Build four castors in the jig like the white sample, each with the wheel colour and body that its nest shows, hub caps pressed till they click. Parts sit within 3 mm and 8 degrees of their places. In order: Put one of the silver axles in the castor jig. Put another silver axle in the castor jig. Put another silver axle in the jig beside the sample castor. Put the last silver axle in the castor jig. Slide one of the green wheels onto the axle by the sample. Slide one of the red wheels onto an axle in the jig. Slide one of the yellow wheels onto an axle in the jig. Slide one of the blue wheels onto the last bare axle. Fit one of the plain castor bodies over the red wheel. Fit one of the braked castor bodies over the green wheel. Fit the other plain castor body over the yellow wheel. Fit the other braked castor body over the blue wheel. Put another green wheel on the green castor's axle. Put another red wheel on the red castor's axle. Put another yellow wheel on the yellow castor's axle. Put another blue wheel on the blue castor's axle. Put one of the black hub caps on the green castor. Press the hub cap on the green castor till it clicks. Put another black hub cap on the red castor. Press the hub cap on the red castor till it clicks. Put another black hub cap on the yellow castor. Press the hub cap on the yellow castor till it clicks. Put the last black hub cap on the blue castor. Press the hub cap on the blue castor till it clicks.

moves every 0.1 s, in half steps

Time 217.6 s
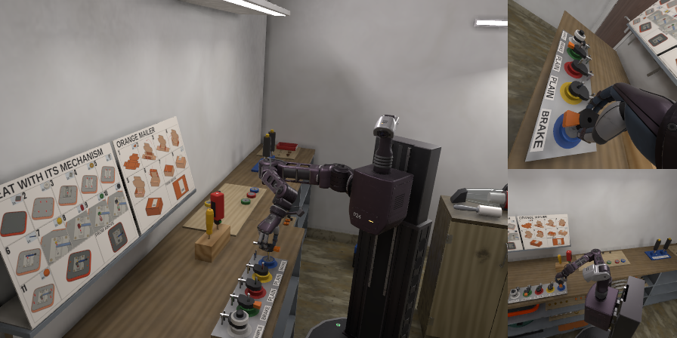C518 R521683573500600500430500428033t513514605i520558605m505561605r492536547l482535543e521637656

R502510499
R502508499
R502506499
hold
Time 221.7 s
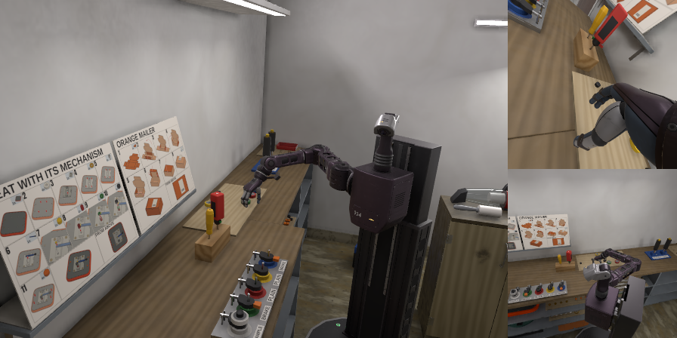C518 R504684675500600499421500438060t513503605i520576605m505576605r492534555l482533550e584633708

R481500610503504501500
R480502608503504501500
R481502605502504499500
R481502601502504499500
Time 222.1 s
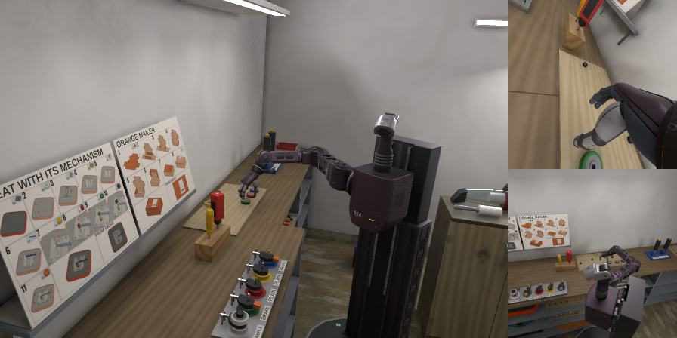C518 R500684696500600499420499440060t513503605i520576605m505576605r492534555l482533550e583637708

R484504590
R487510578503502501500
R490518556
R494524532
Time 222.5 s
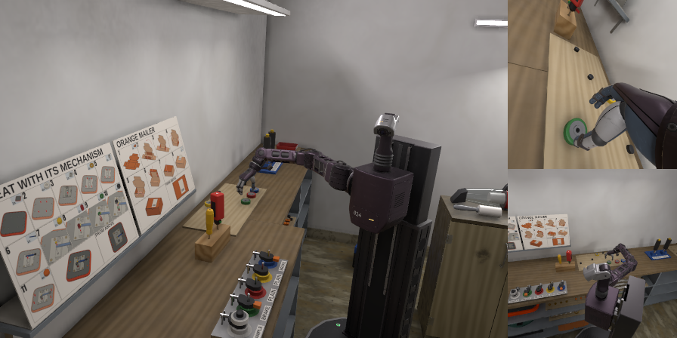C518 R497687715500600499419499442060t513503605i520576605m505576605r492534555l482533550e575639706

R497522513
hold
hold
hold
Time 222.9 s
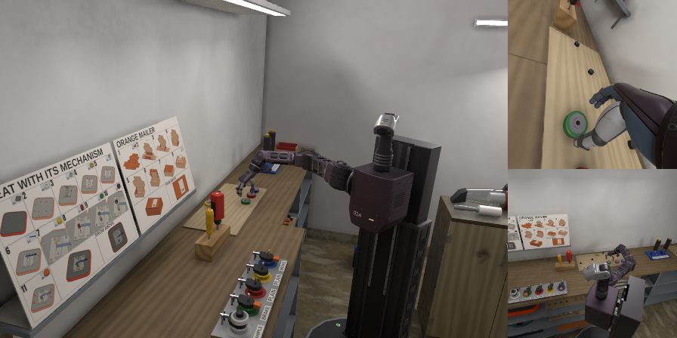C518 R496690717500600500419500442060t513503605i520576605m505576605r492534555l482533550e574640706

hold
hold
R498500496
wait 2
R500498496
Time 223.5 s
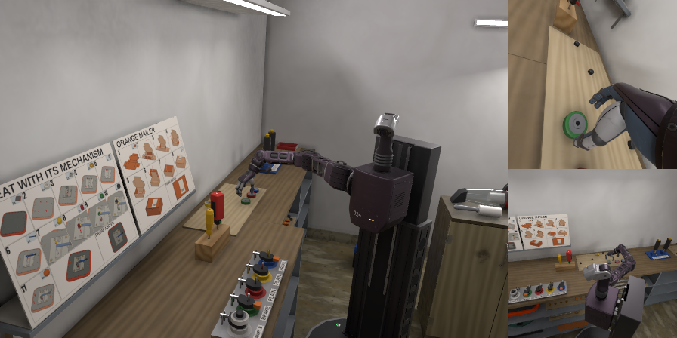C518 R496690717500600500419500442060t513503605i520576605m505576605r492534555l482533550e574640706

hold
R501498497
R501504497
R501514497
